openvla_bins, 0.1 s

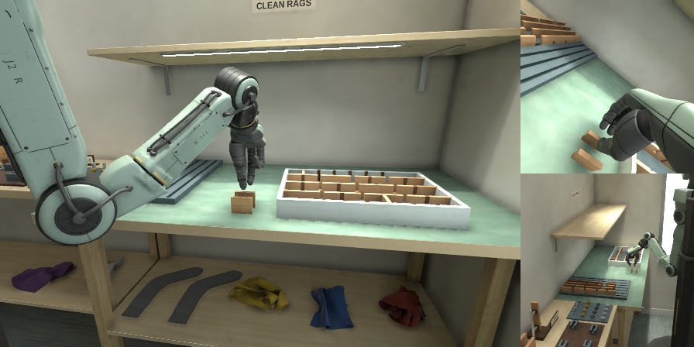R -42 18 716, 2 96 28, 16 -28 95, 16, tips 19 39 149, 30 74 150, 8 74 150, -13 49 79. Base. Camera 295, -2 -96 -28

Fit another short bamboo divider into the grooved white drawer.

128 129 128 128 128 128 36 128 128 128 128 128 128 128 128 128 128 128 128 128 128 128
